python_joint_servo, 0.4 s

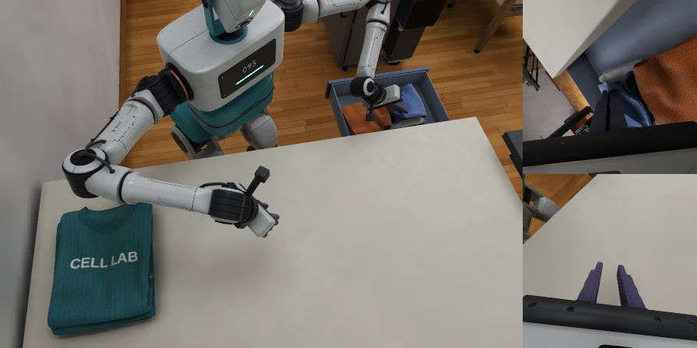R joints 126 55 -116 95 -50 78 -56, 463 -216 991, -1 42 -91, 100 1 0, 30. L joints 88 70 -123 121 -154 89 18, 435 483 770, 41 64 -65, -61 -33 -72, 3. Torso joints 278. Base. Camera 715 -446 1871, -35 29 -89, 67 74 -2
right.servo_j([2.194, 0.962, -2.030, 1.663, -0.865, 1.361, -0.986])
right.gripper.move(0.030)
left.servo_j([1.533, 1.214, -2.140, 2.120, -2.692, 1.546, 0.305])
left.gripper.move(0.003)
torso.move(0.278)
base.move(0.000, 0.000, 0.000)

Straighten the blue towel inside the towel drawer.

left.servo_j([1.529, 1.207, -2.141, 2.120, -2.693, 1.553, 0.307])
left.gripper.move(0.000)
